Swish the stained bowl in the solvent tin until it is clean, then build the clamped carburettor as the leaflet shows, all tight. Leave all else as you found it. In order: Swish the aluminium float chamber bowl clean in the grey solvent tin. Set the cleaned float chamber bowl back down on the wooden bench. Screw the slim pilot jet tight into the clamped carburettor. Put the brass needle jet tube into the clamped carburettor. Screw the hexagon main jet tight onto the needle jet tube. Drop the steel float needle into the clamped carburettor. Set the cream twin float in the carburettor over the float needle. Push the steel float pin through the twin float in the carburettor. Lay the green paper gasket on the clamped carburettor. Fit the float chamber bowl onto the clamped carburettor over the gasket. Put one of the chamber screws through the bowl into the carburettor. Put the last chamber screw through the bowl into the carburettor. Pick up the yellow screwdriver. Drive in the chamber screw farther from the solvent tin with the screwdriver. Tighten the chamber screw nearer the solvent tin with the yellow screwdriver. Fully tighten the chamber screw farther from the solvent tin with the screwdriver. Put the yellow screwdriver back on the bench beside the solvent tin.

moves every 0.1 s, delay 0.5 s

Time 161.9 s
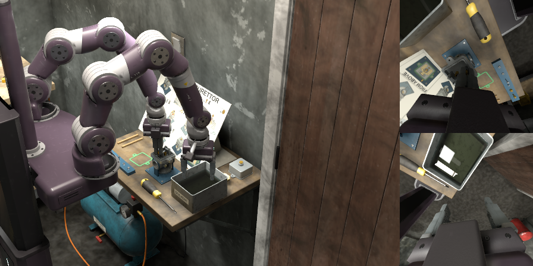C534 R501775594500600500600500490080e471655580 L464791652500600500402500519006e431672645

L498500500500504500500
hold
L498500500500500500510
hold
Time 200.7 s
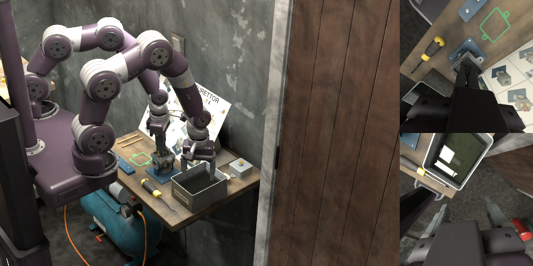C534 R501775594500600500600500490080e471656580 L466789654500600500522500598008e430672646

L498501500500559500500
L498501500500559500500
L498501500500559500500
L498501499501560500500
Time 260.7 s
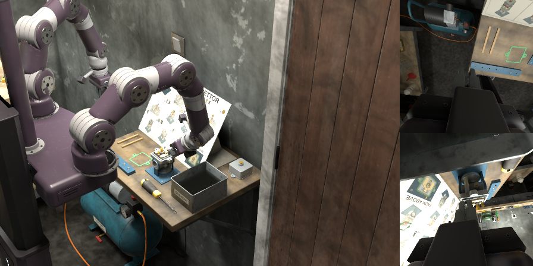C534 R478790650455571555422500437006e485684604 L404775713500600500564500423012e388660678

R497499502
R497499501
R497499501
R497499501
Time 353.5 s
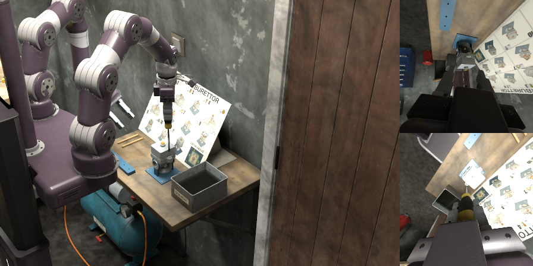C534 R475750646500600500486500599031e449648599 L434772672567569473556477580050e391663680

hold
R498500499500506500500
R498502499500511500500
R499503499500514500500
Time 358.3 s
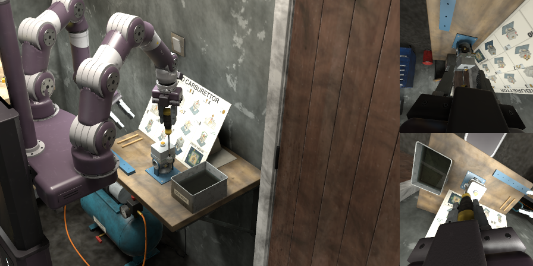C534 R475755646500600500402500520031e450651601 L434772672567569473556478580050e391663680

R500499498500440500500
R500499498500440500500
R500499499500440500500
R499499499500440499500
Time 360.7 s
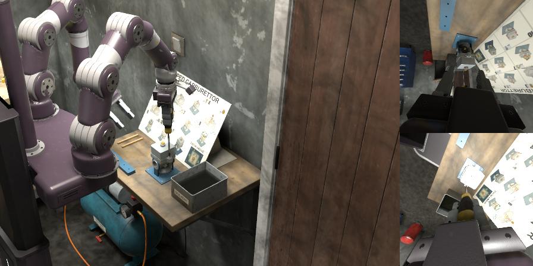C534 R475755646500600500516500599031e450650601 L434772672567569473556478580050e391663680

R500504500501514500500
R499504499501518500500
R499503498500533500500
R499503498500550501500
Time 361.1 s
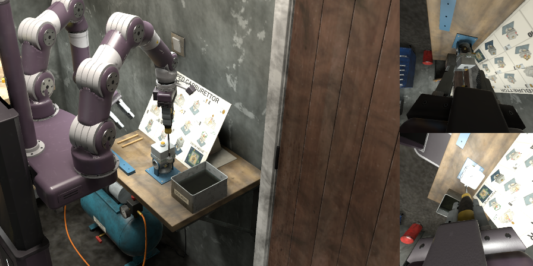C534 R475755646500600500516500599031e450650601 L434772672567569473556478580050e391663680

R499503499500559501500
R499503499500561501500
R499503499500562501500
R499503498501562501500
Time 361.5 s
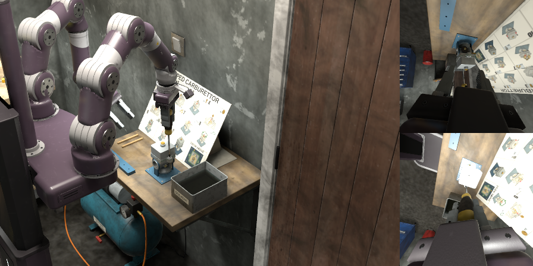C534 R475756646500600500540500592031e450651601 L434772672567569473556477580050e391663680

R499503498501561501500
R499503499500561501500
R499503499500562501500
R499503499501561501500
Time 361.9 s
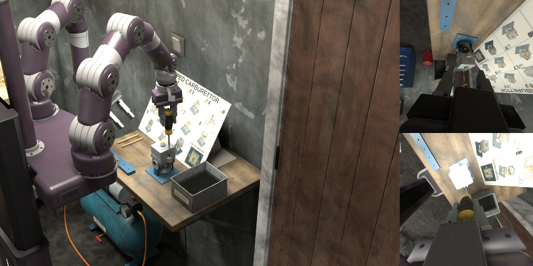C534 R475756646501600500595499532031e450651602 L434772672567569473556477580050e391663680

R499503499501561501500
R499503499501562501500
R499503499501562501500
R499503499501561501500
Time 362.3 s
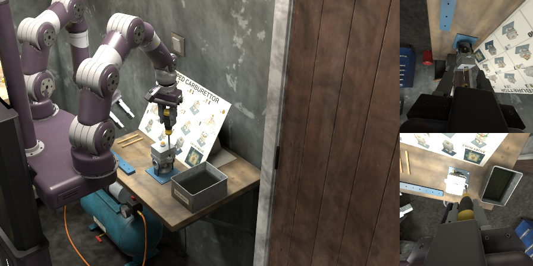C534 R475756646501600499584499446031e450651602 L434772672567569473556477580050e391663680

R499503499501561501500
R499503499501561500500
R500503499501562500500
R500503499501561501500
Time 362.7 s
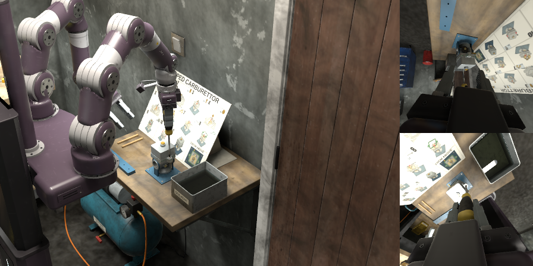C534 R474757646500600499511499401031e450651602 L434772672567569473556477580050e391663680

R500503499501561501500
R500503499501558500500
R499503499501546500500
R499503499501530500500
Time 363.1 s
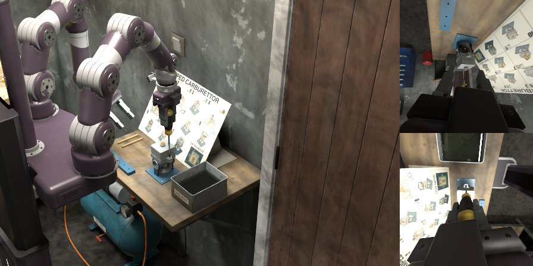C534 R474757647500600499430500428031e450651602 L434772672567569473556477580050e391663680

R499503499500515500500
R500503499
hold
R500503498501500500500
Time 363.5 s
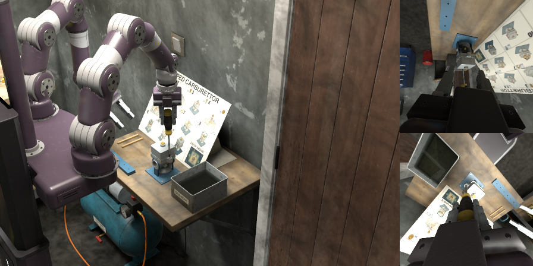C534 R475757647500600499400500505031e451652602 L434772672567569473556477580050e391663680

hold
hold
R499498499
R499494499500496500500
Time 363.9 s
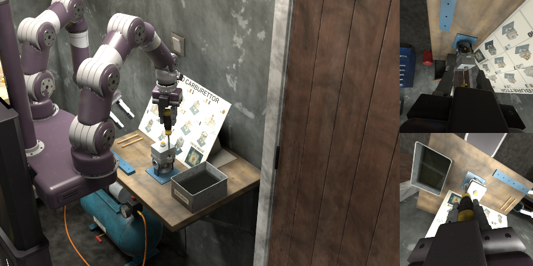C534 R475757647500600499403500524031e451652602 L434772672567569473556477580050e391663680

R499494499500475500500
R499496498500453500500
R499498498500443500500
R499499499500441500500
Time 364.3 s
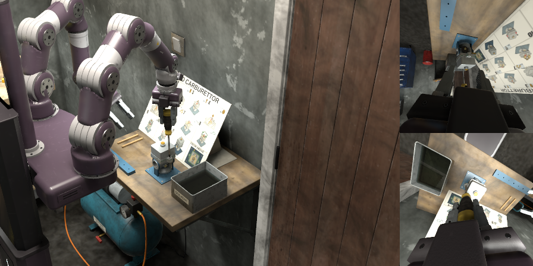C534 R475757647500600500403500524031e451651602 L434772672567569473556477580050e391663680

R500499499500440500500
R500499499500440500500
R500499498500439500500
R499499498500440500500
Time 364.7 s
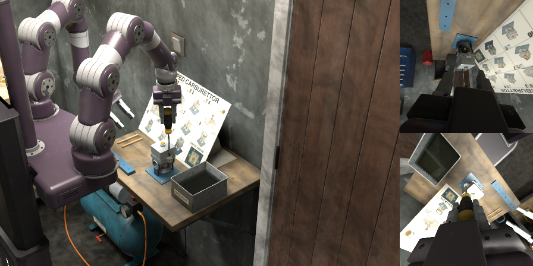C534 R474755647500600500402500479031e450651601 L434772672567569473556477580050e391663680

R499499498500440500500
R499499499500440500500
R500499499500440500500
R500499498500440500500
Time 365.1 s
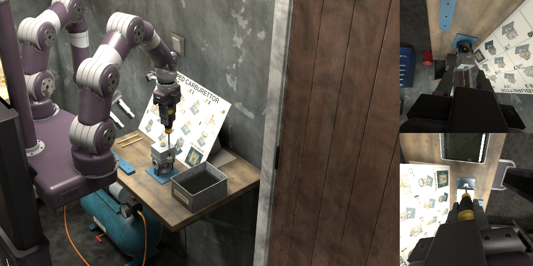C534 R474755647500600500453500412031e450651601 L434772672567569473556478580050e391663680

R500499498500440499500
R499499498500440499500
R499499498500439500500
R500499499500439500500
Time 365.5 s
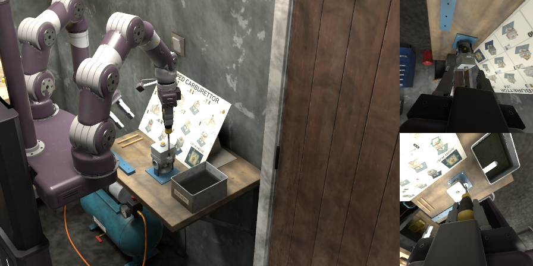C534 R474755647500600500537500407031e450650601 L434772672567569473556477580050e391663680

R501499499500440499500
R500499499500440499500
R500499498500440500500
R500499498500440500500
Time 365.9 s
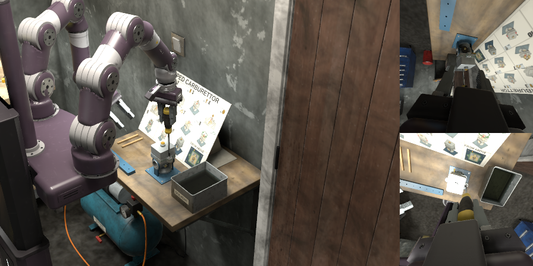C534 R474755646500600500595500469031e450650601 L434772672567569473556478580050e391663680

R500499499500439499500
R500499499500444499500
R500499499500464500500
hold
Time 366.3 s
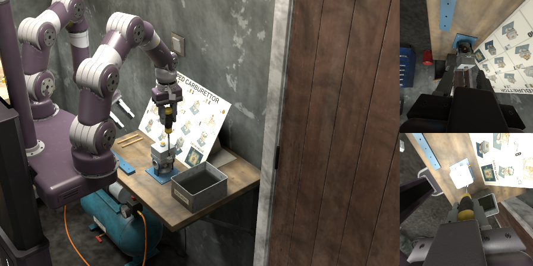C534 R474755646500600500585500553031e450650601 L434772672567569473556478580050e391663680

hold
hold
R499501499500505500500
R499502499500511500500
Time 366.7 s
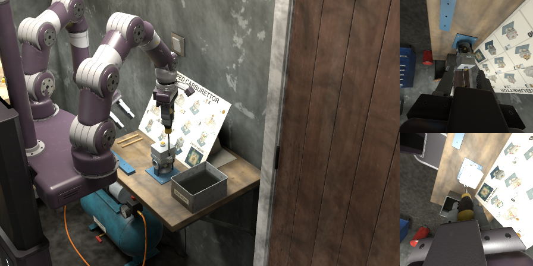C534 R475755646500600500519500598031e450650601 L434772672567569473556478580050e391663680

R499504499500514500500
R500504499501518500500
R499503498500533500500
R499503498500550501500
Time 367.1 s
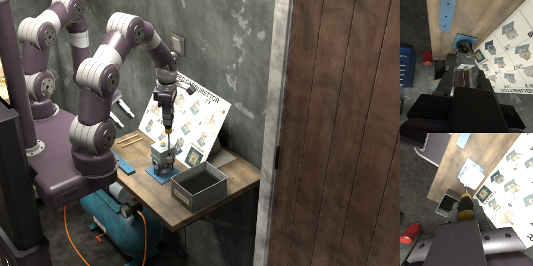C534 R475755646500600500515500599031e450650601 L434772672567569473556478580050e391663680

R499503498500559501500
R499503498500561501500
R499503498500561501500
R499503498500561501500
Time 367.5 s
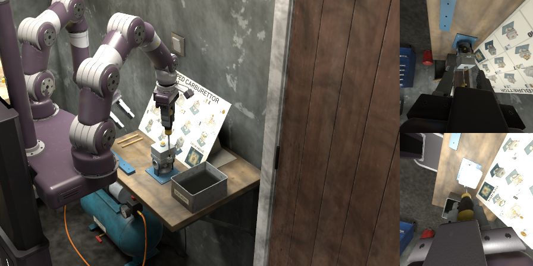C534 R475757646500600500539500592031e450651602 L434772672567569473556477580050e391663680

R499503499500561501500
R499503499500561501500
R499503499501561501500
R499503498501561501500
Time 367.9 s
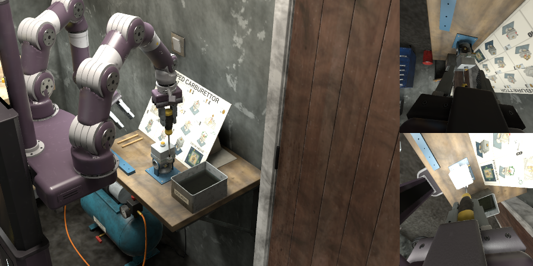C534 R475757646501600500595499533031e450651602 L434772672567569473556477580050e391663680

R499503499501562501500
R499503499501562501500
R499503499501561501500
R499503499501562501500
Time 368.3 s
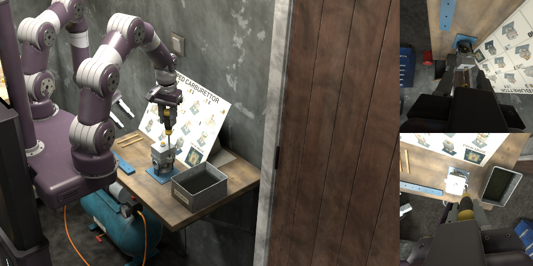C534 R475757646501600499585499448031e450651602 L434772672567569473556477580050e391663680

R499503499501561501500
R499503499501561500500
R500503499501561500500
R500503499501562501500
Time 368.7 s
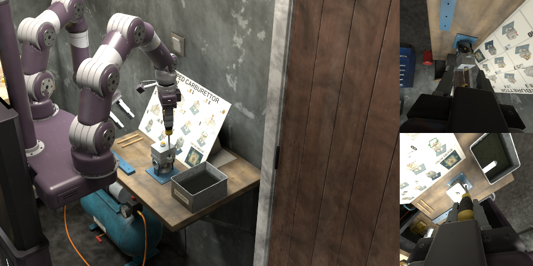C534 R474757646500600499513499401031e450651602 L434772672567569473556477580050e391663680

R500503499501562501500
R500503499501559500500
R500503499501547500500
R500503499500532500500
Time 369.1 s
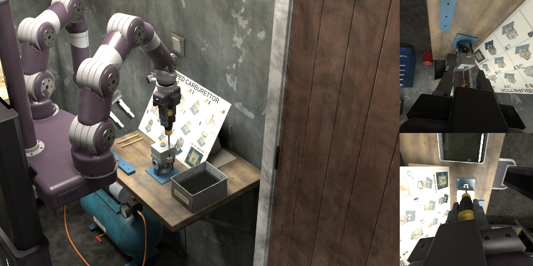C534 R474757647501600499432500427031e450651602 L434772672567569473556477580050e391663680

R500503499500517500500
hold
hold
hold
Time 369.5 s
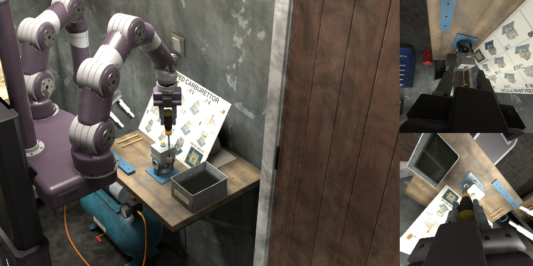C534 R475757647500600500400500503031e451652602 L434772672567569473556477580050e391663680

R499498498
R499494498501496500500
R499493499500475500500
R499496499500453500500
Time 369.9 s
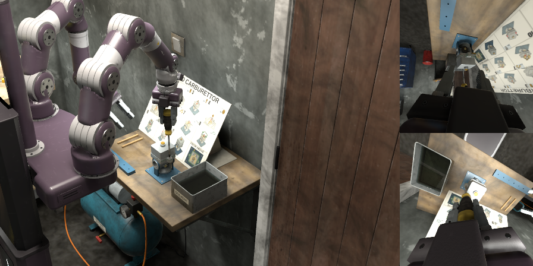C534 R475757647500600499403500525031e451652602 L434772672567569473556477580050e391663680

R499498498500443500500
R499499498500441500500
R500499499500440500500
R500500499500440500500
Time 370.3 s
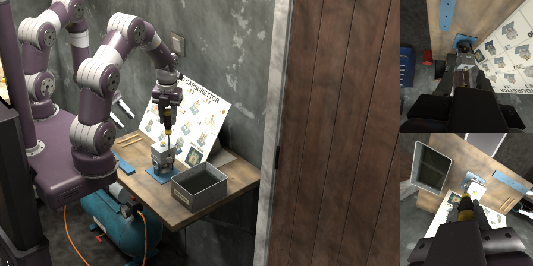C534 R475756647500600500402500519031e450651602 L434772672567569473556478580050e391663680

R499499499500441500500
R499499498500440500500
R499499498500439500500
R500499498500440500500
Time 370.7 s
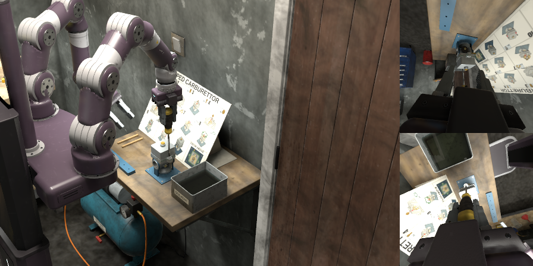C534 R474755647500600500420500440031e450651601 L434772672567569473556477580050e391663680

R500499498500440500500
R500499498500440500500
R499499499500440500500
R500499499500440499500
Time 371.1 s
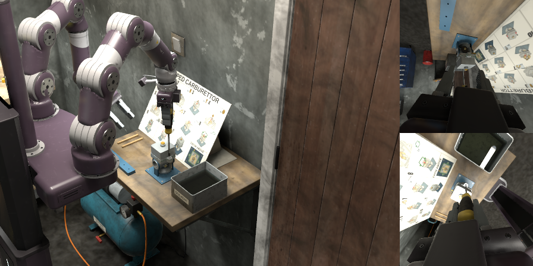C534 R474755647500600500494500400031e450651601 L434772672567569473556478580050e391663680

R500499498500440499500
R500499498500440500500
R500499499500440500500
R500499499500440500500
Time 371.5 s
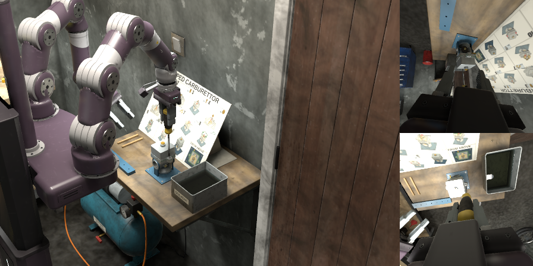C534 R474755646500600500573500431031e450650601 L434772672567569473556478580050e391663680

R500499499500439499500
R500499499500439499500
R500499499500440500500
R500499499500443500500
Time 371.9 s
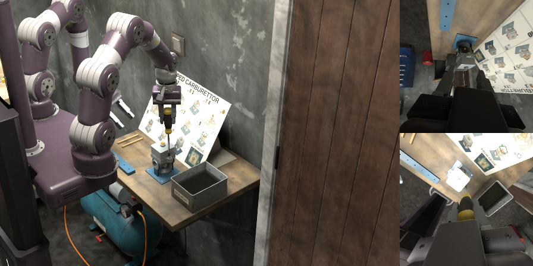C534 R474755646500600500599500512031e450650601 L434772672567569473556477580050e391663680

R500499498500464500500
hold
R499499499501498500500
R499499499
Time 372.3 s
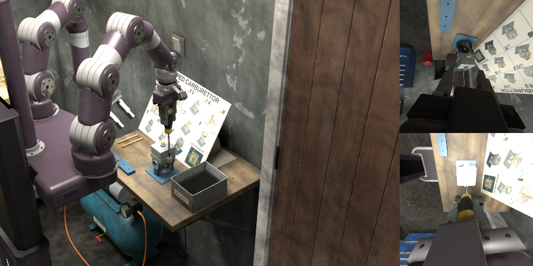C534 R475755646500600500555500584031e450650601 L434772672567569473556478580050e391663680

R500499499500500500500
hold
hold
R499500498500506500500
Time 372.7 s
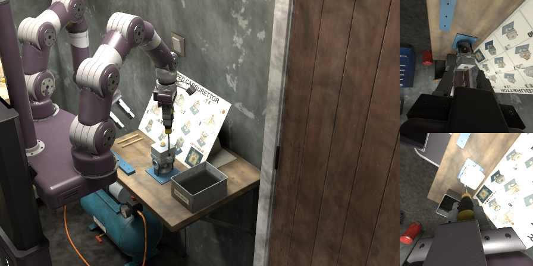C534 R475755646500600500515500599031e450651601 L434772672567569473556478580050e391663680

R499502498500511500500
R499504498500514500500
R500504499500517500500
R499504498500533500500
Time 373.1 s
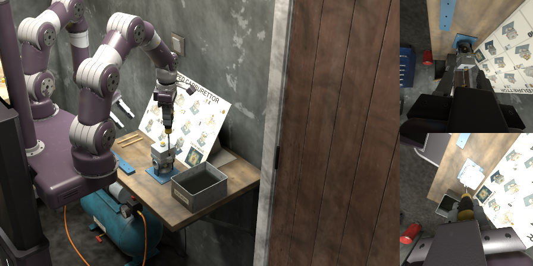C534 R475755646500600500514500599031e450651601 L434772672567569473556478580050e391663680

R499503498500550501500
R499503498500559501500
R499503498500561501500
R499503498500562501500
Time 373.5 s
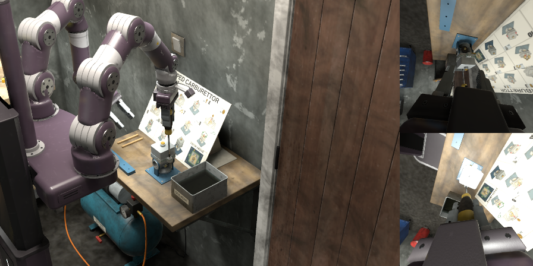C534 R475757646500600500530500595031e450651602 L434772672567569473556478580050e391663680

R499503498500561501500
R499503499500561501500
R499503499500562501500
R499503499501561501500
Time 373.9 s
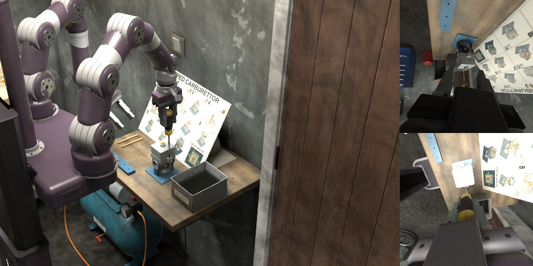C534 R475757646501600500585499552031e451651602 L434772672567569473556477580050e391663680

R499503498501561501500
R499503499501561501500
R499503499501562501500
R499503499501562501500
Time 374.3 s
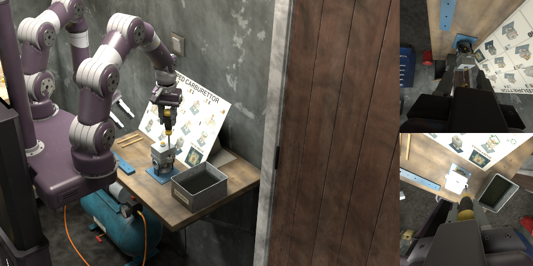C534 R475757646501600500594499467031e450651602 L434772672567569473556477580050e391663680

R499503499501562501500
R500503499501561501500
R500503499501559501500
R500503499501550500500
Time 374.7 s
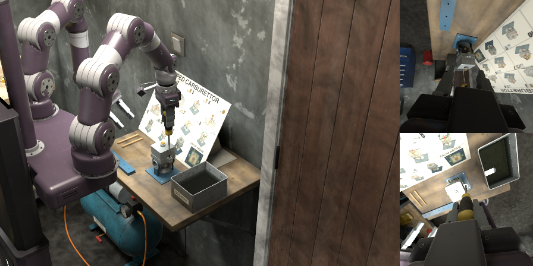C534 R474757646501600499534499406031e450651602 L434772672567569473556477580050e391663680

R499503499500541500500
R500503499500535500500
R500503499501534500500
R500503498501534500500
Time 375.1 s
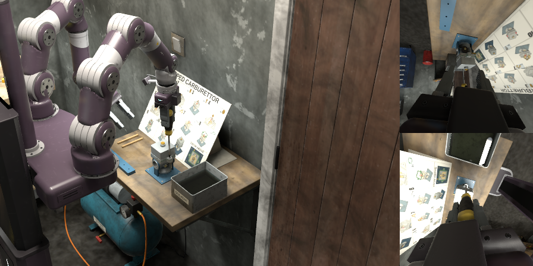C534 R475757646500600499449500414031e451651602 L434772672567569473556477580050e391663680

R500503499501534500500
R500503499500534500500
R500503499500532500500
R500503498501525500500
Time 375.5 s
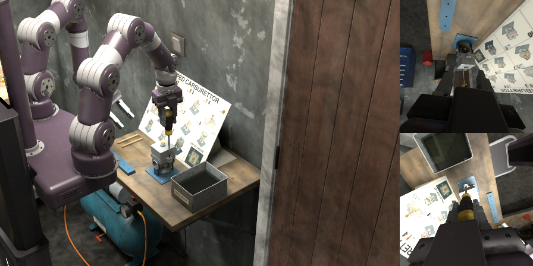C534 R475757647500600499410500457031e451652602 L434772672567569473556477580050e391663680

R500503498501516500500
R500503498500508500500
R499503499
hold
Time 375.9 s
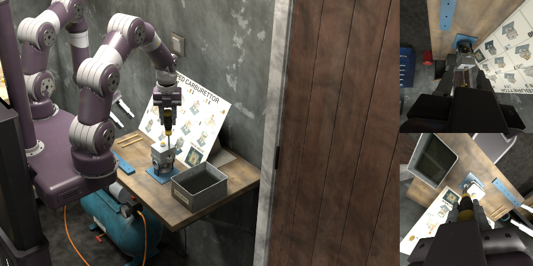C534 R475757647500600499400500504031e451652602 L434772672567569473556477580050e391663680

hold
R500498498
R500494498501496500500
R500493498500475500500
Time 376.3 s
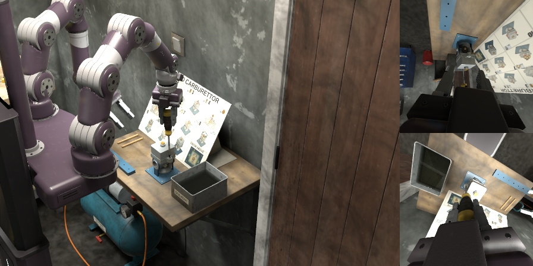C534 R475757646500600500403500525031e451652602 L434772672567569473556477580050e391663680

R499496498500453500500
R499498499500443500500
R499499499500441500500
R499499499500440500500
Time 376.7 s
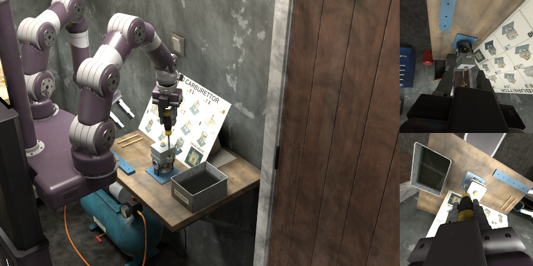C534 R475757647500600500403500524031e451651602 L434772672567569473556478580050e391663680

R499499499500439500500
R499499498500440500500
R500499498500440500500
R500499498500440500500
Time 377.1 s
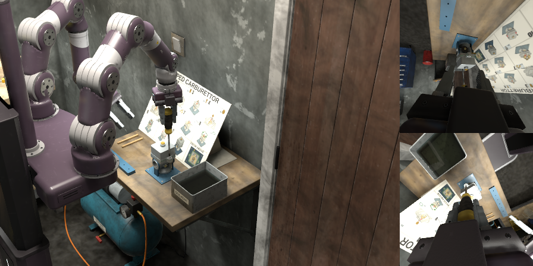C534 R475755646500600500408500460031e450651601 L434772672567569473556477580050e391663680

R500499499500440500500
R499499499500440500500
R499499498500440500500
R500499498500440499500
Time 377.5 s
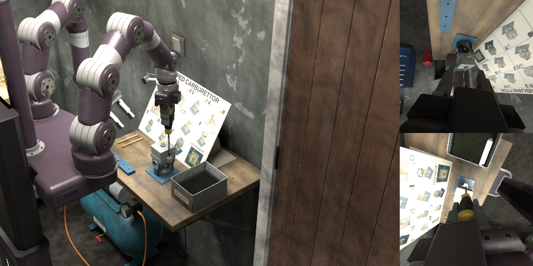C534 R474755646500600500472500404031e450651601 L434772672567569473556478580050e391663680

R500499498500440499500
R500499499500440500500
R500499499500440500500
R500500499500439500500
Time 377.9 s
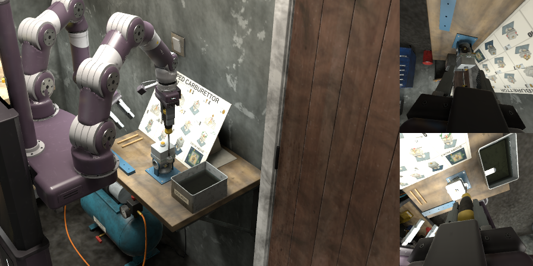C534 R474755646500600500556500417031e450651601 L434772672567569473556478580050e391663680

R500499498500440499500
R500499498500440499500
R499499499500440500500
R499499499500439500500
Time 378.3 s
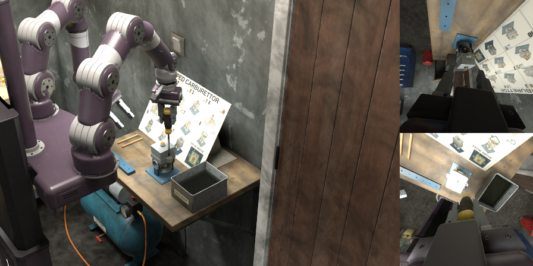C534 R474755646500600500599500490031e450650601 L434772672567569473556477580050e391663680

R500499499500444500500
R500499499500464500500
hold
R500499499501497500500
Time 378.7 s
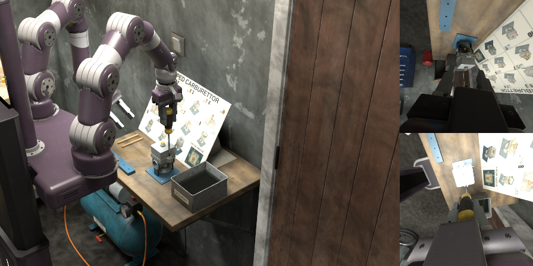C534 R475755646500600500572500570031e450650601 L434772672567569473556478580050e391663680

hold
hold
R499500498500506500500
R499502498500512500500
